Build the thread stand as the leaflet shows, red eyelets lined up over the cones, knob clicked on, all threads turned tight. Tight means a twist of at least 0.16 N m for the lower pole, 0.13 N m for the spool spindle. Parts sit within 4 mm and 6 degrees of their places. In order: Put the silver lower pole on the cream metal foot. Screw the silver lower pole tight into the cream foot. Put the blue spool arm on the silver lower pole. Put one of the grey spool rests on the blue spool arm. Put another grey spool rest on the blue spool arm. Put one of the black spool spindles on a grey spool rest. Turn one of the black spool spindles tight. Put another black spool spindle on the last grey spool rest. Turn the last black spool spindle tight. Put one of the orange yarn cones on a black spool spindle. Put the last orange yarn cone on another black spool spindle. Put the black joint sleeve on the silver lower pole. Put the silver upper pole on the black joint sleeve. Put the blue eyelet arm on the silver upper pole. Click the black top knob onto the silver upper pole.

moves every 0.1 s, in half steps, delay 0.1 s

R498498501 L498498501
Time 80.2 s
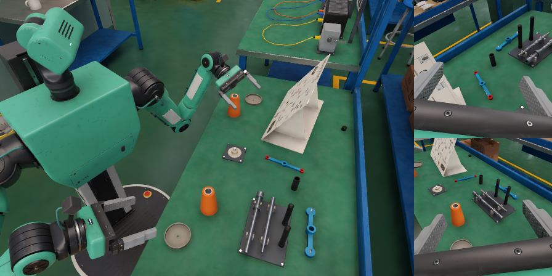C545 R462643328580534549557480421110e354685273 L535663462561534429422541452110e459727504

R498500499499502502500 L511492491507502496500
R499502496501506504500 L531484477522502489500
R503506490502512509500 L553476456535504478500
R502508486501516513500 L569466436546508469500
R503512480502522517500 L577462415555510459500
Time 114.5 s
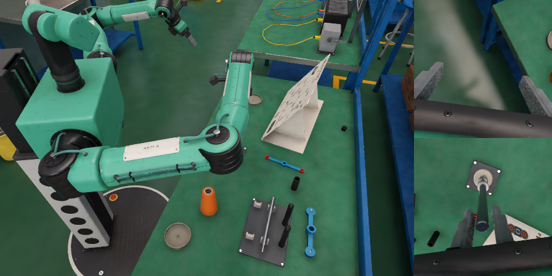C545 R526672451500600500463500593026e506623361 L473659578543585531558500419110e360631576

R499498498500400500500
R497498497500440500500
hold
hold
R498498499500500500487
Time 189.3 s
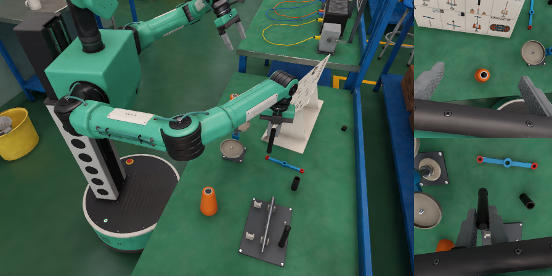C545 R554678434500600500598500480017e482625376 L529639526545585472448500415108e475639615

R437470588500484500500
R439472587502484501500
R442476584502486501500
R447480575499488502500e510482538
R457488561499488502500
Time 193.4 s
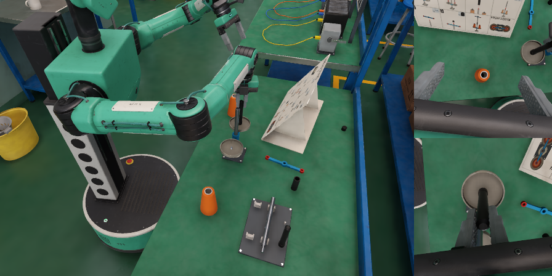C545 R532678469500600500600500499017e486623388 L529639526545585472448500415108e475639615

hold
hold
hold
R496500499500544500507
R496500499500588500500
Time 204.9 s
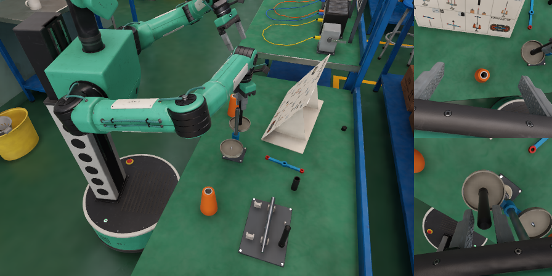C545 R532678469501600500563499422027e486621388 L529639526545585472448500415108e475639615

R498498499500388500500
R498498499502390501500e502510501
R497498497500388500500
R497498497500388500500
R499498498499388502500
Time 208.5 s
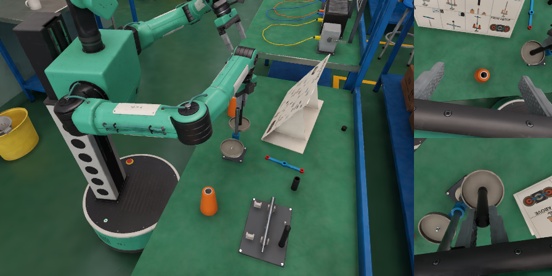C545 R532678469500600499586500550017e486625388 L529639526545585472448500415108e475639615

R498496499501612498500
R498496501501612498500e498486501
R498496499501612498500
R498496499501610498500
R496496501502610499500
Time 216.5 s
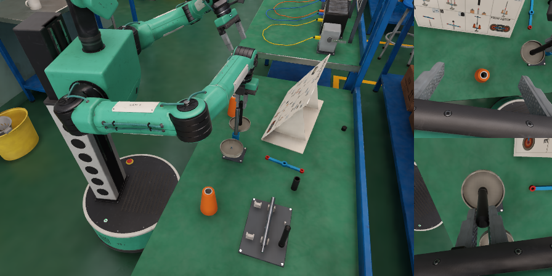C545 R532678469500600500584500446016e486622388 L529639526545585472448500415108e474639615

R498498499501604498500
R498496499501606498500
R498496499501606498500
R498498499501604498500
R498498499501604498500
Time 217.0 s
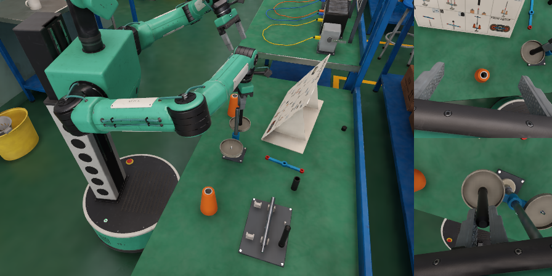C545 R532678469501600500502500400016e485618389 L529639526545585472448500415108e475639615

R496498499501604498500
R496498499502604499500
R498498499502602501500e496482505
R499498498500588500500
R498498499500572500500
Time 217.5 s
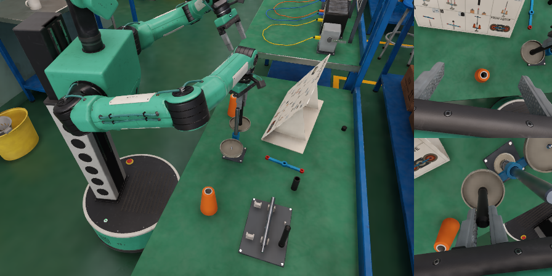C545 R532678469501600500421500438016e484613390 L529639526545585472448500415108e475639615

R496498499500556500500
R496498499500542500500
R496498499502526501500
R496498499502514501500
R496498499501510502500
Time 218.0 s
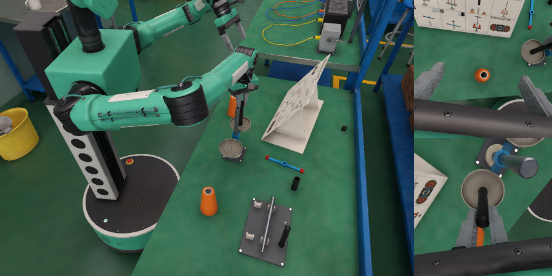C545 R532678469501600500405501468016e484611390 L529639526545585472448500415108e475639615

R496498499501510502500
R494498500501508502500
R494498500501508502500
hold
hold
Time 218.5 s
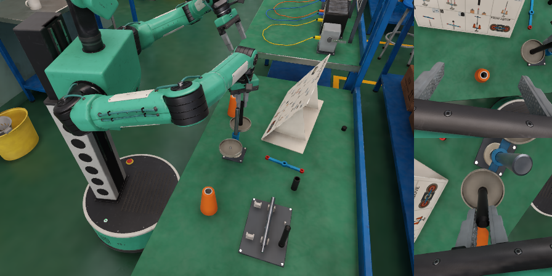C545 R532678469501600500403501474016e484611390 L529639526545585472448500415108e475639615

R496498499500500500500
hold
hold
R499498498
R499498498500500500520
hold
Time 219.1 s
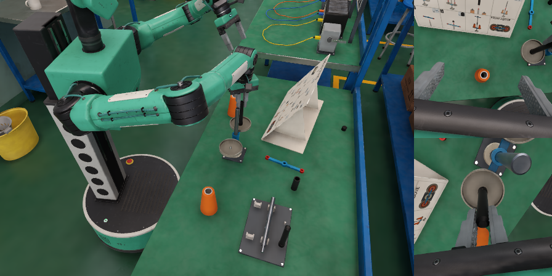C545 R532678469501600500403501474016e484611390 L529639526545585472448500415108e474639615

hold
hold
hold
hold
R496488499
R496476499501500502500
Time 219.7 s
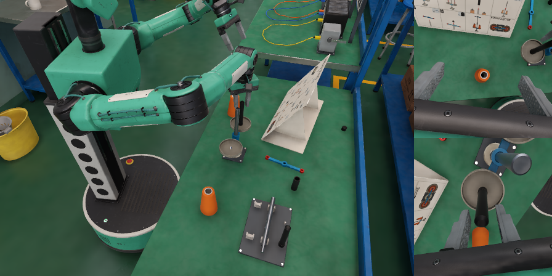C545 R532677469501600500404501474036e483611390 L529639526545585472448500415108e475639615

R498460491501498502500
R501450482500494500500
R506450464500486500500
R510458447500476500500
R514470425500468500500
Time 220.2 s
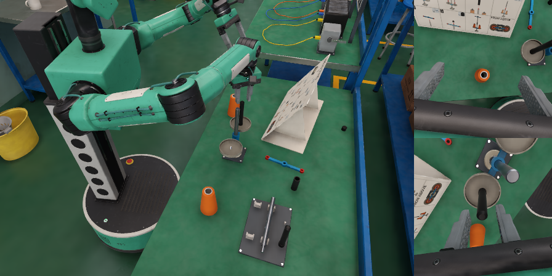C545 R533666462501600500407501464036e480607385 L529639526545585472448500415108e475639615

R516482411500462500500
R517490405500458500500
R517494405499458502503
R517502405500458500500
R517510405500456500500
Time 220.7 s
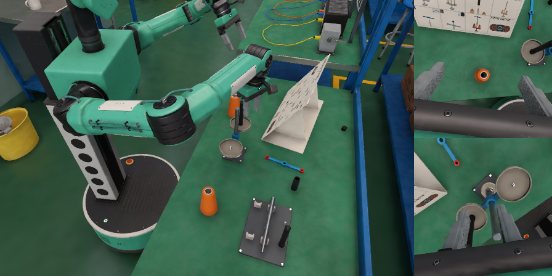C545 R538664438500600500427501432039e475611370 L529639526545585472448500415108e474639615

R517516405500456500500
R519520406500458500500
R517524407500458500500
R517526407500456500500
R517524407500456500500e482522468
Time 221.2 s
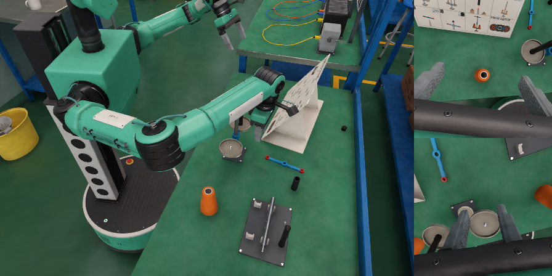C545 R544670412500600501460501408039e468618357 L529639526545585472448500415108e474639615

R517524407500458500503e483518472
R517524407500458500500
R517524407500456500500
R519524408500456500500
R518526410500458500500
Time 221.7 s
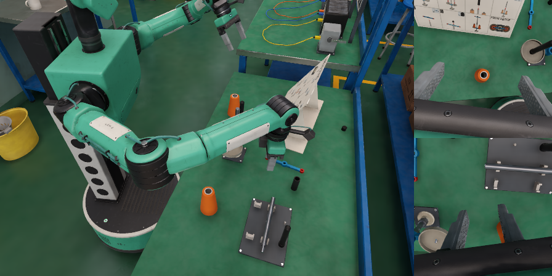C545 R549677387499600501500501400042e464624350 L529639526545585472448500415108e474639615

R517524407500458500500
R516524409500456500500
R516524409500456500500
R518526410500458500500
R517526414500460500500
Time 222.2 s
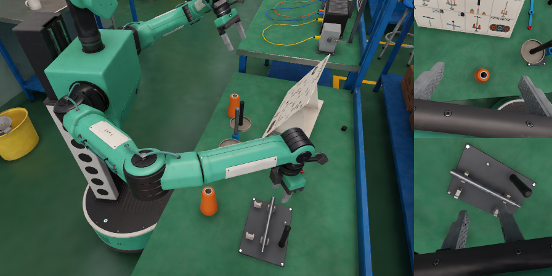C545 R554684362499600501539501408042e462630347 L529639526545585472448500415108e474639615

R515528421501462498500
R511532437501470498500
R506532454498478499500
R502526476498488499500
R500518492500494500500
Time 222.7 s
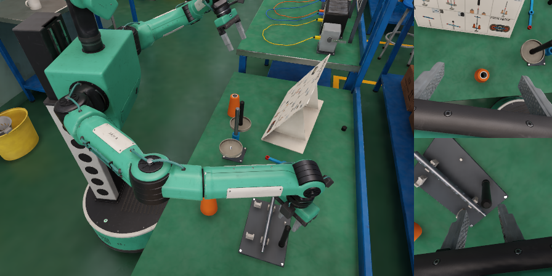C545 R557693347499600501560501420042e464635348 L529639526545585472448500415108e474639615

hold
hold
hold
R498498499
R498500499
R499506502499500498500
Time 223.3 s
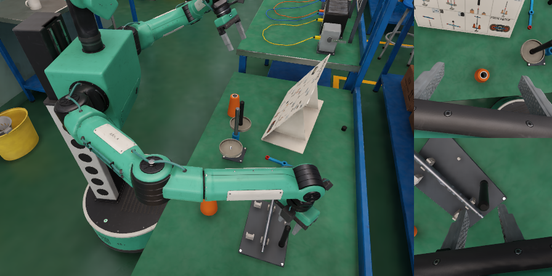C545 R557694346499600501561501421042e464636349 L529639526545585472448500415108e474639615

R499512502
R499522502
R501530502501500498500
R501532502499500498500
R500530500499500498500
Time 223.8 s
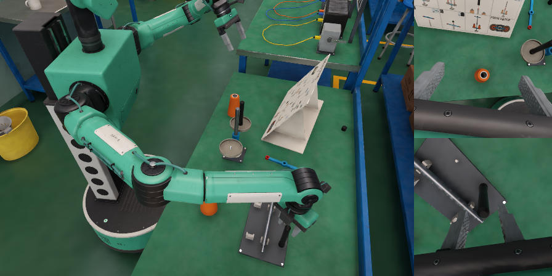C545 R558700347500600500561500421042e465639348 L529639526545585472448500415108e474639615

R500522500
R498514501
hold
hold
R498498499
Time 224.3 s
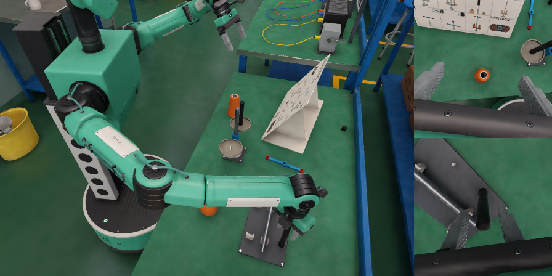C545 R558704347501600500561499421042e465640348 L529639526545585472448500415108e474639615

hold
R498498501500500500460
R498496501500500500460
R498496499502500501468
hold
hold
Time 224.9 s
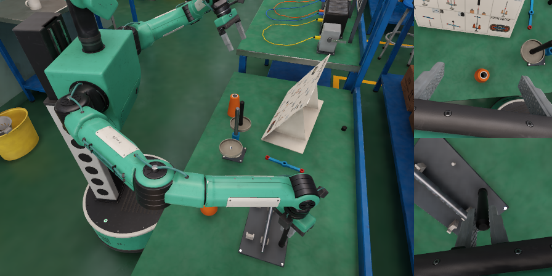C545 R558704347501600500561500421017e465641349 L529639526545585472448500415108e474639615

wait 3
R497498503
hold
R497496503
R498496501500500500500
hold
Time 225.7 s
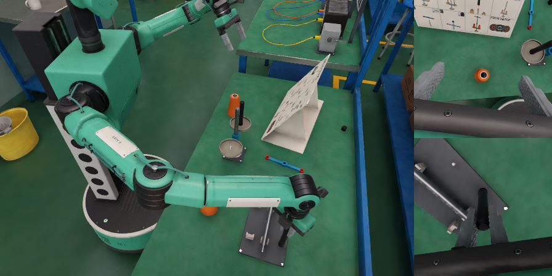C545 R558704347501600500561500421017e465640348 L529639526545585472448500415108e474639615

hold
R498490501
R497478503
R493464511500498500500e501480502
R488456522500494500500e497476497
R479448540500490500500e490474491
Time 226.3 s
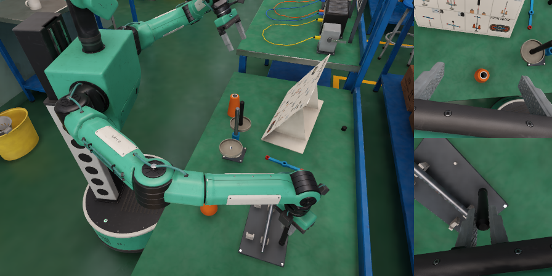C545 R557699349501600500562499421017e464637347 L529639526545585472448500415108e474639615

R472448557502486501500
R465452574502482501500
R460454586500480500500
R454458591500478500500
R456456592501476502500
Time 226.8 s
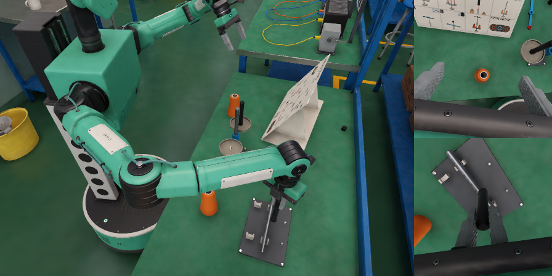C545 R549687367501600500573499432017e458630343 L529639526545585472448500415108e474639615

R456458592501478502500
R456458594500478500500e502476507
R456458592500478500500e507472512
R456456592501478502500
R456460592501476502500
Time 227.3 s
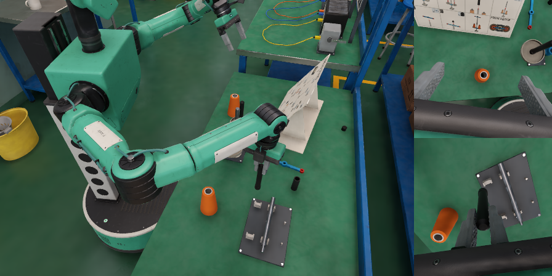C545 R538676392501600500586499449017e458624345 L529639526545585472448500415108e474639615

R456464594502476501500
R456470594502478501500
R456478594500478500500
R459490590500478500500
R460500585500482500500
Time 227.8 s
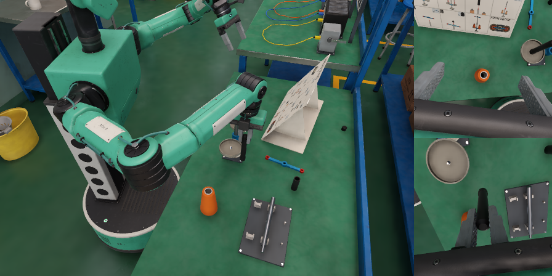C545 R527669417501600500595499468017e463620351 L529639526545585472448500415108e475639615

R468506566502486501500e522494527
R477510548502488501500
R485510525
R493510511
R498506501500500500500
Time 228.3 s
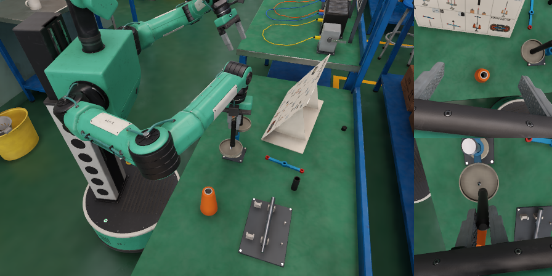C545 R521671431500600500598500478017e467619355 L529639526545585472448500415108e475639615

hold
hold
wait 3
R497498497
hold
R499498498
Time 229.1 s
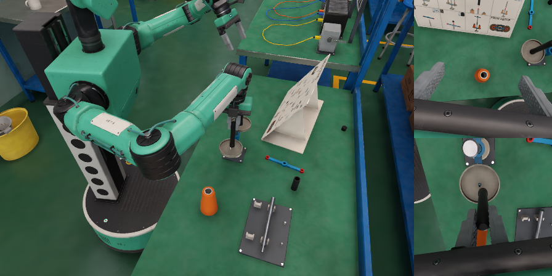C545 R521672431500600500598500478017e467620355 L529639526545585472448500415108e475639615

hold
hold
hold
R496500501
R495502505
R496504507
